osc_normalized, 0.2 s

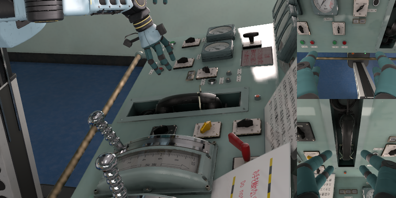R 589 -52 1045, 43 1 -90, -1 100 1, 56, tips 19 -36 131, 19 36 131, -19 36 131, -19 -36 131. L 531 251 1183, 0 0 -100, 0 -100 0, 112, tips 19 66 131, 19 -66 131, -19 -66 131, -19 66 131. Camera 837 -1268 1590, -22 85 -47, 97 22 -6

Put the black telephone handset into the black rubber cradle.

done
